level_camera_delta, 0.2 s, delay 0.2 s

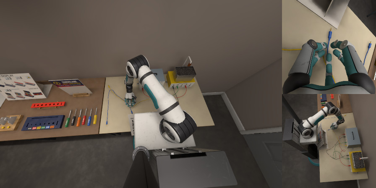R -107 937 346, 3 77 -64, -96 19 19, 25, tips 0 -20 146, 20 -6 147, 12 16 146, -12 17 147, -20 -6 146. Base. Camera 1792, 0 89 45, 100 0 0

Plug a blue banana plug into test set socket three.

R502504488500500500501t500500500i500500500m499500501r500500500l500500500 B500500500
